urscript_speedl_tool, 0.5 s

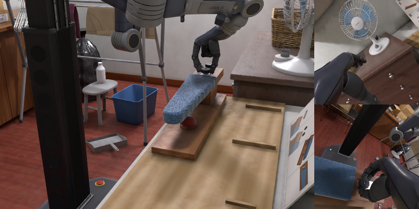R 148 332 1072, 0 100 0, -79 1 61, 25, tips 15 26 125, 24 65 126, 6 66 126, -10 40 66, -21 39 60. L 153 235 1476, 32 94 -12, -88 34 34, 96, tips 15 12 123, 21 -106 124, 4 -106 125, -13 -107 122, -28 -104 102. Base. Camera 477, 0 39 92, 100 1 0

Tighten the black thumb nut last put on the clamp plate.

speedl(in_tool([-0.001, 0.001, 0.002, -0.01, 0.01, 1.02]), a=5) # right
rq_move(234) # right
set_thumb([0.003, 0.026, -0.007]) # right
set_index([-0.001, -0.008, -0.005]) # right
set_middle([-0.001, -0.007, -0.005]) # right
set_ring([0.000, 0.000, -0.003]) # right
set_little([0.001, 0.001, -0.005]) # right
speedl(in_tool([0.000, 0.000, 0.001, 0.00, 0.00, 0.00]), a=5) # left
rq_move(0) # left
set_thumb([0.000, 0.000, 0.000]) # left
set_index([0.000, 0.000, 0.000]) # left
set_middle([0.000, 0.000, 0.000]) # left
set_ring([0.000, 0.000, 0.000]) # left
set_little([0.000, 0.000, 0.000]) # left
set_base([0.000, 0.000, 0.000])
